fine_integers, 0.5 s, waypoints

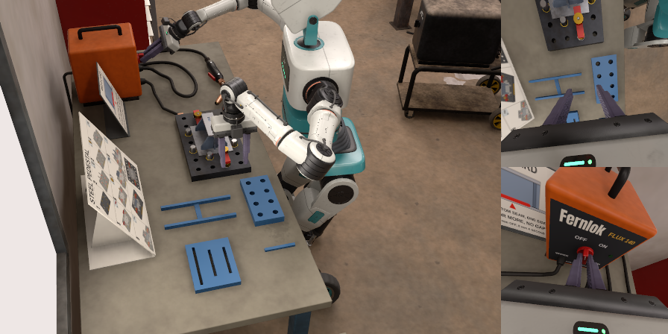R 671 -365 127, 78 -2 -63, 18 -95 25, 12. L 338 351 178, 0 0 -100, -98 -18 0, 60. Base. Camera 401 1652 1308, -6 -75 -66, -100 7 2
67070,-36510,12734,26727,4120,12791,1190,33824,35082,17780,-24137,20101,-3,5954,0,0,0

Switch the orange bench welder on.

67029,-36559,12653,30143,2079,13741,0,33835,35090,17790,-24138,20099,-1,5954,-4,3,3
